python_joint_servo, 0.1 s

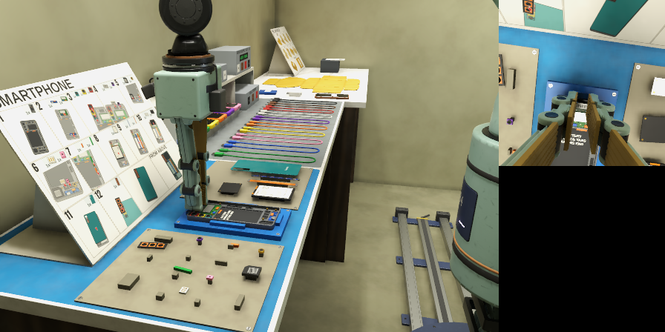R joints -24 39 114 0 27 23, 669 279 844, 0 0 -100, 1 -100 0, 15. Torso joints 78. Camera 363 976 1181, 26 -90 -35, -96 -27 -1
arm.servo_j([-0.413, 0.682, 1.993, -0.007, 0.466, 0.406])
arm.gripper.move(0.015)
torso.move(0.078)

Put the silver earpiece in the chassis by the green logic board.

arm.gripper.move(0.030)
